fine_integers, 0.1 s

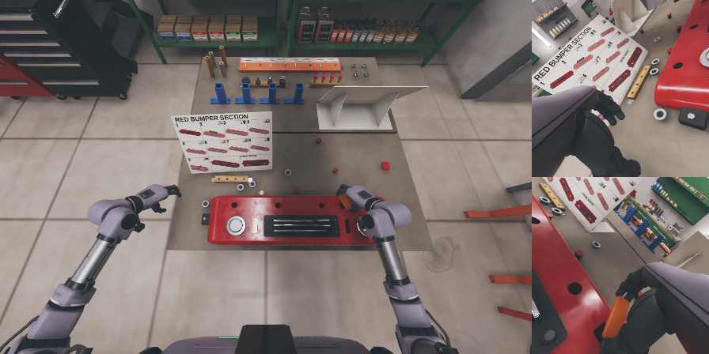R 400 -340 109, 2 1 -100, 91 41 2, 64, tips 15 5 124, 24 84 125, 5 85 125, -12 42 57, -27 39 52. L 390 391 142, 2 -2 -100, -82 57 -3, 64, tips 15 -8 124, 24 -86 125, 5 -86 126, -11 -40 66, -27 -37 59. Base. Head 0 69. Camera 216 0 875, 36 0 -93, 0 -100 0
40037,-34040,10935,16995,26256,309,6427,1462,550,12448,2391,8442,12520,500,8510,12500,-1165,4180,5723,-2750,3910,5224,39036,39060,14247,-14456,27802,-401,6357,1525,-752,12431,2405,-8594,12539,500,-8626,12550,-1132,-4036,6622,-2699,-3732,5901,0,0,0,-14,12007

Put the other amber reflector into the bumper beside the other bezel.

36338,-34641,10934,19101,24746,290,4961,1560,1209,12460,2393,8012,12518,500,8259,12449,-1143,4101,5790,-2718,3877,5253,39028,39099,14251,-14454,27789,-382,6385,1535,-765,12433,2384,-8578,12539,500,-8643,12553,-1134,-4036,6632,-2734,-3755,5869,6,6,-1,-18,12006
